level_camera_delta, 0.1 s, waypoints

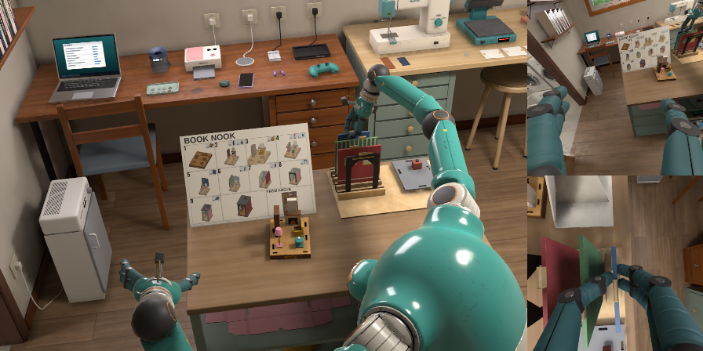R 221 1117 1727, -37 93 -1, -10 -3 99, 2, tips 0 -10 146, 12 9 147, -12 10 147. L -277 881 875, -16 43 89, 96 26 4, 126, tips 0 75 145, 12 -74 147, -12 -74 147. Base. Camera 2152, -4 59 80, 100 7 0

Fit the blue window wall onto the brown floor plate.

R499500500500500500498t500523487i500481490m500482491 L501500501 B500500500
